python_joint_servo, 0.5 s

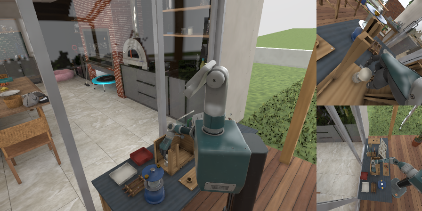R joints -21 42 33 74 85 -83 -97, 285 -499 862, 2 2 -100, 56 83 3, 25, tips -2 18 125, 31 72 125, 6 45 70, -10 42 62, -21 40 56. Torso joints 858. Base. Camera 159 577 1803, 14 -89 -43, -99 -13 -5
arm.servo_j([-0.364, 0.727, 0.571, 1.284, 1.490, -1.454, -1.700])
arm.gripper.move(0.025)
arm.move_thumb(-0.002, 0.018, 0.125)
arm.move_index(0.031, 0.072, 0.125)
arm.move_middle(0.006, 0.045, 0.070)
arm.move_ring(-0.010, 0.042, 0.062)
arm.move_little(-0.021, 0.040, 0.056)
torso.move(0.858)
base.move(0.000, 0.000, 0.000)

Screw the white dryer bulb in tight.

arm.servo_j([-0.363, 0.728, 0.571, 1.282, 1.490, -1.454, -1.701])
arm.gripper.move(0.000)
arm.move_thumb(0.008, 0.037, 0.125)
arm.move_index(0.027, 0.052, 0.121)
arm.move_middle(0.006, 0.045, 0.069)
arm.move_ring(-0.010, 0.042, 0.061)
arm.move_little(-0.022, 0.040, 0.056)
